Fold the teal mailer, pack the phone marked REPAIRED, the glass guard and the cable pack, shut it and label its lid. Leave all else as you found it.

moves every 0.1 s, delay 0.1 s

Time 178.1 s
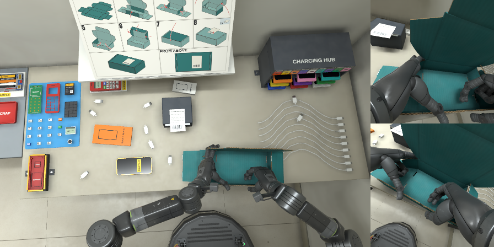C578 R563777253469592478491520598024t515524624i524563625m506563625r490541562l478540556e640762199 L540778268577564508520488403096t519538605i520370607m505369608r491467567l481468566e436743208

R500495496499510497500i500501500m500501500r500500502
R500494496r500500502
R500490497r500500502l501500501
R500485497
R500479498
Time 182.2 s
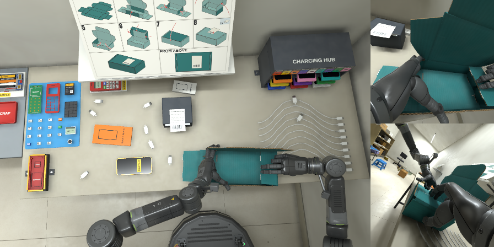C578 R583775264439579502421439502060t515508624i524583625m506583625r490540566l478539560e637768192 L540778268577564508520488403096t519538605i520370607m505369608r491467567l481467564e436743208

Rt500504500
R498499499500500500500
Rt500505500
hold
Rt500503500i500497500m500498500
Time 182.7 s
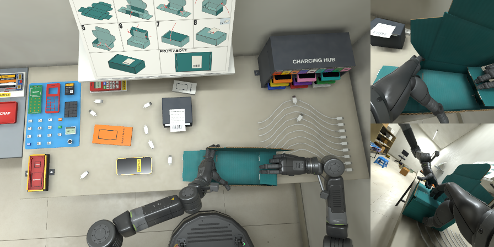C578 R582776264441580502420441502060t515508624i524583625m506583625r490540566l478539560e638768193 L540779268577564508520488403096t519538605i520370607m505369608r491467567l481467564e436743208

R498499500500500500500t500501500i500491500m500492500
R497499500500500498500i500487500m500488500
R496501500500500490500i500489500m500488500
R495503499499500481500t500510500i499500500m500500499l501500499 Ll501500499
R495504499499500475500t500511500m500505499r500500498l501500498
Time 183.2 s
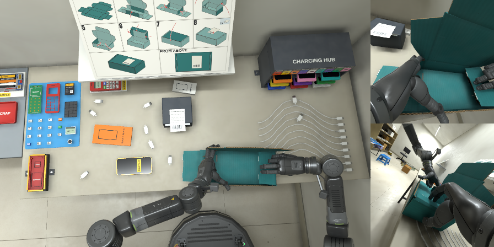C578 R582776264447585502415447502049t515508624i524571625m506572625r490540566l478539560e638767193 L540779268577564508520488403096t519538605i520370607m505369608r491467567l480467564e436743208

R496504499499500472500t501514500i500501500m500502500
R496503500499500473500i500497500m500497500r500500498l500501498
R497502500499500473500i500495499r500500498
R497502499499500474500t500509499i499493499m500494499r500501498l500501498
R499501499500500476500t500510498i500492499m500494499
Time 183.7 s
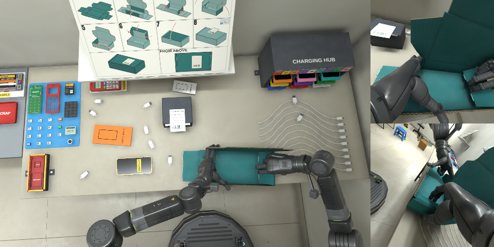C578 R582779264489599500401489503040t515518625i523572625m506574625r490540563l479540557e641760200 L540778268577564508520488403096t519538605i521370607m505369608r491467567l480467563e436743208

R500501499500500484500t500510498m500493499r500501498
Rt500510498i500493499
Rl500500499
Rm499493498
hold
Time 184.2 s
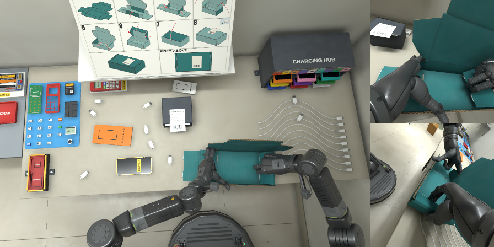C578 R582779264507600500400507503037t515519624i524570625m507573625r490541561l479540555e640756206 L540779268577564508520488403096t520538605i521370607m505370608r491467567l480467563e436743208

R501500499500500497500
R502501499499500491500
R503501499499500489500
R504501499500500492500i499496499m500495499
R505501499500500496500t500506499i500498500m500497500
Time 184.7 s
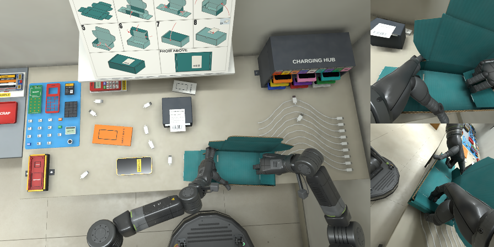C578 R582779264515599499401515503037t515519624i524570625m506573625r490541561l478540555e639755207 L540779268577564508520488403096t520537605i521370607m505370608r491467567l480467563e437743208

R506501499
R506502499r500500501l500500501
R506502499
hold
hold
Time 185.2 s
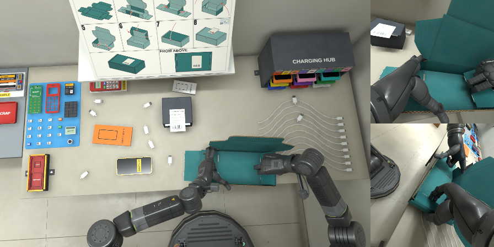C578 R584779264516599500401516503038t515521624i524573626m507575625r490541562l478540556e639754208 L541778268577564509521489403096t520537605i521370607m505370608r491467567l480467563e437743208

Rr500499501
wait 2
R501501499l501499501
R498500499t500502500i500498500m500496500r500500501l500500501
R495500498500501500500t499500500i500501500m500498500r500500502l501499503
R494499498500501501500t500499500i500502500m500499500
R495499498t500501500m500501500r500500502
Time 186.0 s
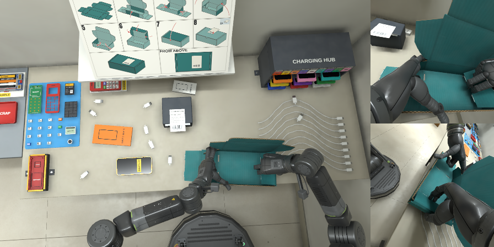C578 R583779264517599499401517504039t515518624i524572626m507574625r490540563l479540557e639754208 L541779268577564509520488403096t520538605i521370607m505370608r491467567l480467563e437743208

Rt500503500r500500502l500500501
Rt500505500
Rt501507500
Rt501506499i500498499m500498499
R498498499500500501500t501514498i499493499m500494499r500500498l500500499
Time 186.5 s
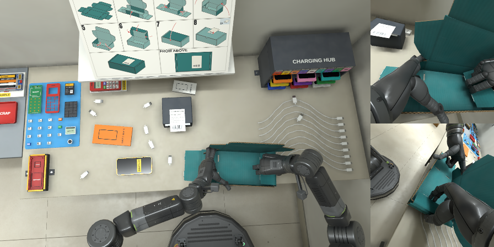C578 R582779264516599499401516504044t514516625i524574626m507575625r490540566l479539559e639754208 L541778268577564508520489403096t519538605i521369606m505370608r491467567l480467563e437743208

R497498499500500502500t502525495i499488498m499488497r500500497l500500497
R497498498500500503500t503535490i498485497m499483495l501500497
R497498498500500503500m499484494r500500497
R497497498t504535489i499485496m500481492r500500497l501501498
R497497499501500502500t504533490l500500498
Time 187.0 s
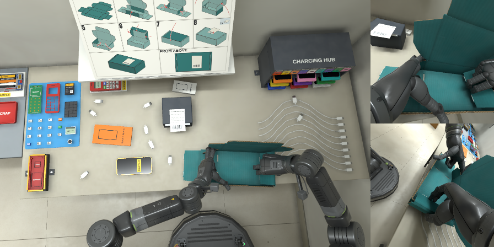C578 R582779264514599499401514505037t514520624i523570625m506574627r491540562l479539556e639755207 L540778268577564509520489403096t519538605i521369606m505370608r491467567l480467563e436743208

Rt504532490i499486496r500500497l500500498
Rt503529491i499490497m499488495l500500498
Rt503525493i499496499m499495499r499500497l500501498
Rt502517496i500498500m500498500r500500498l500500499
R496499500500499502500t501506499i500499500m500499500r500500501
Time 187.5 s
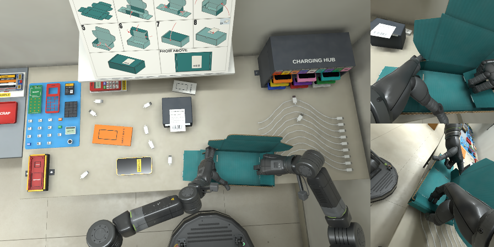C578 R582778264512599499401512505030t514521624i523565624m506566623r490540559l479540553e639755207 L540778268577564508520488403096t519538605i521369606m505370608r491467567l480467563e436743207

R495499500500499503500t500499500i501500500m501500500l500500501
Rt500499500i500501500m500501500l500500501
R497499500500500501500i500502500m500502500
hold
hold
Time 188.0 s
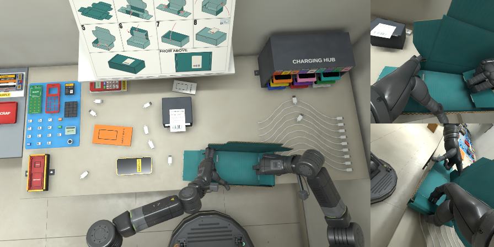C578 R581779264510600499401510504036t514515625i523566624m507567623r491540560l478540554e639755207 L540778268577564508520488403096t519538605i520369606m505370608r491467567l480467563e436743207

Rt500505499
Rt501507499i500504501m500504502r499500506l500499506 Lt500499500i501496497m499504505
Rt501511499i500502501m500502502r499500505l501500505 Lt500500501i504499500
Rt501515498i500499500m500499501r500501501l501500501 Lt499500500i505501502m499504505
Rt502519497i499495499m499495499r500500497 Lt499500500i506504504m498504505
Rt501517497r500500497 Li505504505m498504505
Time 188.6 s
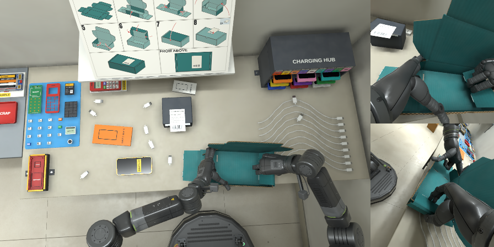C578 R581779264510600499401510504038t515516624i523568625m507569624r490540564l479539558e639755207 L540779268576564509520489403096t521538605i522368606m505372612r491467567l480467563e436743207

Rt501514498i500498500m500498500r500500497l500500498 Lm497504505
Rt500510499i500501501m500501501r500500497l500501498
Rt500508499i501503501m500502501l500501498
Rt499506500m500503501r500501498l500501498
Rt499505499i500503500r500502500l500500499
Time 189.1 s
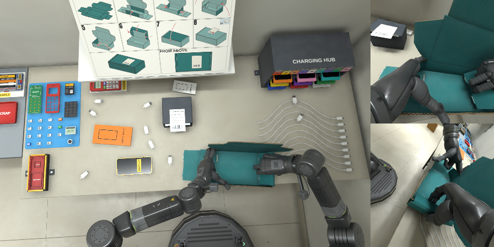C578 R581779264510600499401510504035t515517625i523566625m506568625r490540559l479540554e639755206 L540779268576564510521489403096t521538605i525369609m503374616r491467567l480467563e436743207

Rt499505499i500502500m500502500r500501501l500500501
Rt500505499r500500503l500499502
Rl501499503
Rt500510499i500498500m500499500
Rt501514498i500496499m500497499r500501499l500501499
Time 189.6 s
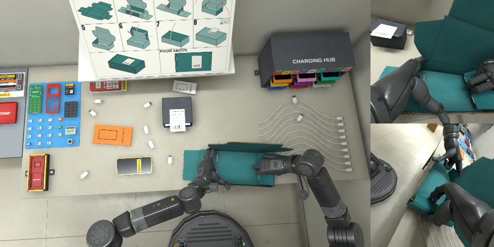C578 R581779264510600499401510504039t515516624i523569625m506570625r490541561l478540555e639755207 L540779268576564510521489403096t522538605i525369609m503374617r491467567l480467563e436743207

R497498499t501516498m500496499r500500497l500501498
R496498499500500502500t501515498
R494498499500500503500t500513498i500499500m500499500r500500497l500501498
Rt500511498m500501500l500501498
Rt500509499i500502501
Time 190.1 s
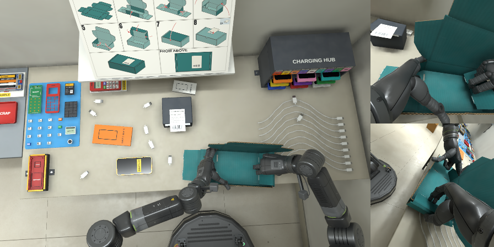C578 R581779264509600499400509505035t516517625i523566624m506567624r490541559l478540554e639756206 L540779268576564510521489403096t522538605i525369609m503374617r491467567l480467563e436743207

Rt500509499m500502501r499501500
Rl501500501
Rr500500501
hold
Rl500499501 L502503499
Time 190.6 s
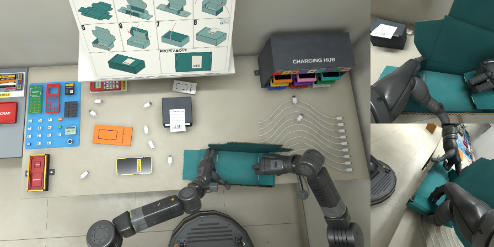C578 R580778264508600499400508505039t516514625i523568625m506569625r490542559l479541553e639756206 L540779268576564510521489403096t522538605i525369609m503374617r491467567l480467563e436743207

L502503500
L502503501
Rt500511499 L501503502
Rt500512499l500500499 L501503502
Li497495495m502502503
Li494496495m504505505
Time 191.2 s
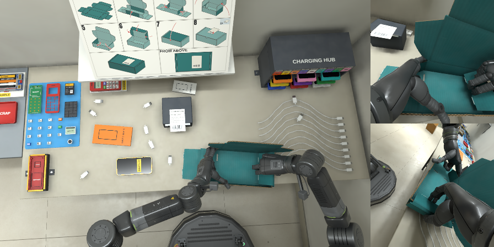C578 R580778264508600499400508505039t516514625i524568625m506569625r490542559l478540553e639756206 L540779269576564509521489403096t522538605i525369609m503374617r491467567l480467563e436743208

Rl501501500 Li492496495m505505505
Rt500511499 Li495497495m505505504
Rt500509499 Li501499499m502504504
Li503500501m500501502
Rr500500501l500499501
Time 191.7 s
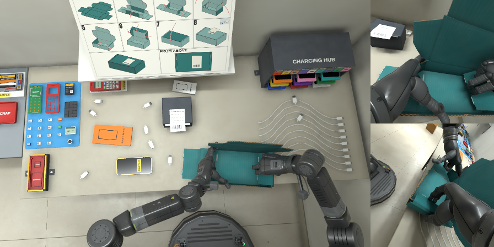C578 R580778264508600499400508505039t516515625i524568625m506569625r490542559l479541553e639756206 L540779269576564509520489403096t522538605i519365603m507375621r491467567l480467563e437743208

hold
Li504504505m500491495
Li507504505m501487492
Rr500500501l500500501 Li509505505m502487492
Rm500501500 Li509505504m502488491
Rt500509499 Li507505504m501488490
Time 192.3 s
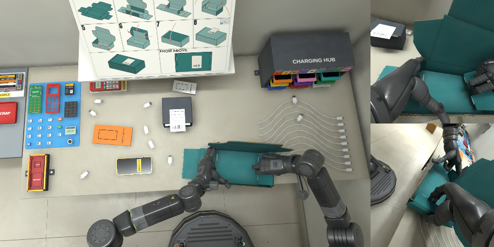C578 R580778264508600499400508505039t516515625i524568625m506569625r490541560l479540554e639756206 L540779269577564509521489403096t522538605i525367608m508362614r491467567l480467563e436743208

Li504505504m499490491
Rt499511499m500499500r500500499 Lt496499501m499496497
Rt499512499i500499500l500500499
Rt500513498m500498499r499501498l500501498
Rr499501498
Rt499512499r500501498l501501498
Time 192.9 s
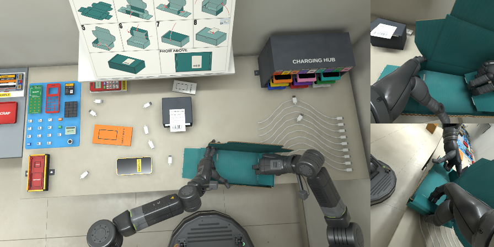C578 R580778264508600499400508505039t516515625i524568625m506569625r490542559l478541554e639756206 L540779269577564509521488403096t522538604i529368609m508351605r491467567l480467563e436743208

Rt499511499
hold
Rm500501501
R497498500501500497500l500500501
R496497500501502491500t499510499r500500501
R494496500500503486500l500499501
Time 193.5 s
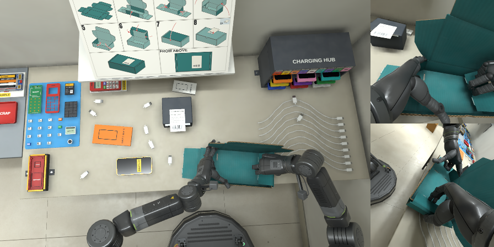C578 R580778264511599499401511505038t516515625i524568625m506569625r490543558l479541552e638756207 L540779269577564509521488403096t522538605i529368609m508351606r491467567l480467563e436743208

R493495501499502484500t499509499i500501500r500499501l500499501
R492494500499500485500t499508499m500501500r500499501
R492495500499500488500r500499502l500500501
R492495500500500492500t499510499
R492496500t500515498i500498499m500498499r499500500
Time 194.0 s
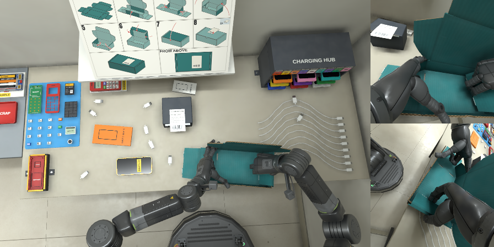C578 R580777264533594497406533508041t516513625i524569625m506570625r490541560l478540554e634752213 L539779270577563509521488403096t522538604i529368609m508351606r491467567l480467563e436743208

Rt500520497i499495499m500496499r499501498l500500499
R493496500500499500500t501524496i499494498m500494498l500501498 Lm500502503
R494496500t501527495i499494499m500494498r500501497
Rt501525496i500497499m500497499l500501498
Rt500521497i500500501r500501498 Lm499502503
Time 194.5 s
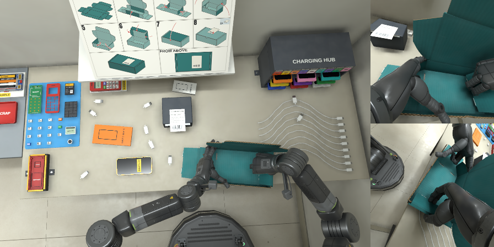C578 R579777264535594497407535508032t516516624i523563624m506564623r490542558l478542552e633751214 L539778270577563510522488403096t522538604i528367608m508352607r491467567l480467563e436743207

Rt499515498i500502501m500502501 Lm499503504
R494497500t500507499i500501500m500501500 Lm498504505
R495498500t500500499i500499500m500500499r500499501l500500501 L503504496
R496499501t500499500i500500499m500500499 L501504495m499501500
R498499501t499501500i500501500m500501500 L499504495m499496495
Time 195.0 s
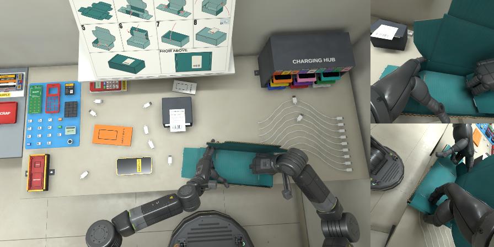C578 R579777264535594498407535508037t518512624i523564624m506565623r490542557l478542552e633751214 L538778270577564509522488403096t523538604i528369610m508352608r491467567l480467563e436743207

Ri500502500m500502501 L499504496t495499501i503502502m499496495
Li502503502m499497495
Ri500501500m500501500 Li500504503m500502502
Rt498505500 Lm501504504
hold
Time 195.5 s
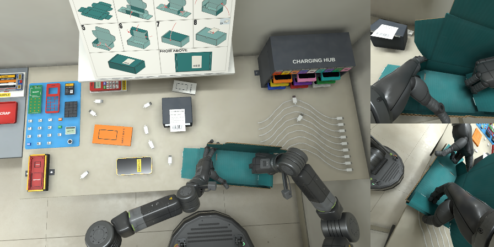C578 R579777265535594498407535507040t518511625i523565624m506567623r490542558l478542552e633751215 L538779269576564509521489403096t523538604i530369609m507350604r491467567l480467563e435743207

Rt498506499
Rt498506499
Rt498506499 Lt500499500i501497497
Lt500499500i501495495
Rt498506500 Lt499500500i502494494
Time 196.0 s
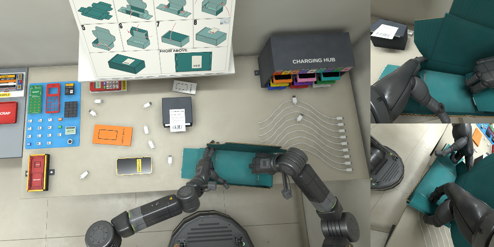C578 R579777265535594498407535507039t516513624i523566624m506567623r490542558l478542552e633751215 L538779269576564509521489403096t523538604i530367608m508352607r491467567l480467563e435743207

Lt499500500i502495495m499501502
Li503498498m499502503
Rt500506500 Li503502502m499503504
hold
Rt500507499
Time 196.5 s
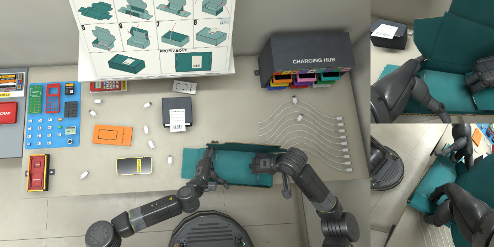C578 R579777265535594498407535507038t516513625i523566624m506567623r490542558l478542552e633751215 L538779269576564509521489403096t524538604i531364604m508353609r491467567l480467563e435743207

hold
hold
Li501495495m500496495
Ri499499499 Li502495494
Lm500496494
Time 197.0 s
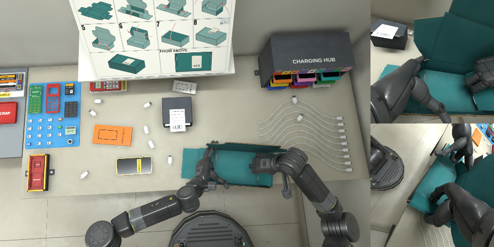C578 R579777265535594498407535507038t516514624i523566624m506567623r490542558l478542552e633751215 L538779269576564509521489403096t524538604i531362603m508352608r491467567l480467563e435743207

Rt501506500m500499500 Li503496495m500498496
Li503497495m500501500
Rt501506500i501500501 Lm500505505
hold
hold
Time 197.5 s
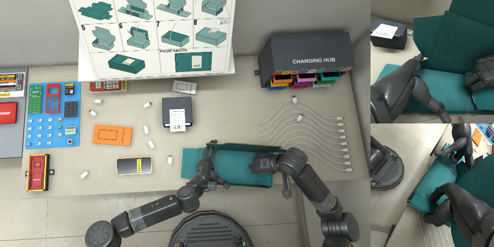C578 R579777265535594498407535507037t516514624i523565624m506567623r490542558l478542552e633751215 L538779269576564509521489403096t524538604i532358597m508353607r491467567l480467563e435743207

hold
Rm500499500
Rt499504500i501504501m500499502r500498509l501497507
R498499498t499510499i500501501m500501501r500498508
Rt500523496i500495499m500495499r500499504l501498504
R499500498t502534491i499487496m500490496r500501498l501501498
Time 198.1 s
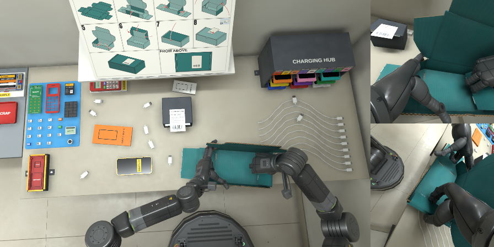C578 R579777265535594498407535507038t516514625i523568625m506566624r490540564l478539557e633751215 L538779269576564509521489403096t524538604i532358597m508354608r491467567l480467563e435743207

R500499499t502534491i499487496m499487495r500500497l501501497
R500499499t502531490i498487496m499486494r500500497
R500499500t501524492i498489497m499489497r500500497l500501498 Li500504505m499501502
R500500500500499501500i499490497l500501498 Li501504505m499504505
R500500500500500502500t501520493i499491498r500501497l500501498
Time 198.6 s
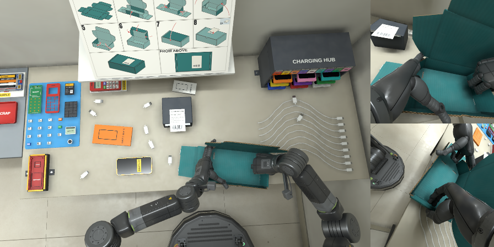C578 R580778264535594498407535507011t517531622i522557622m505557621r490540561l479540555e633751214 L538779269576564509521489403096t524538604i531357596m508354608r491467567l480467563e435743207

Rt500517495i500494499m501496499r500501497l500501498 Li504504505m499504504
Rt499510497i500499500m501499500l500501498 Li505504505m499500500
Rt499506499i500501501m501501501r500501498l500501498 Li506505505m499496496
Rt498503499i500502500m500502501
Rt498501500i500503501m500503502r500501499 Li500499499m501497497
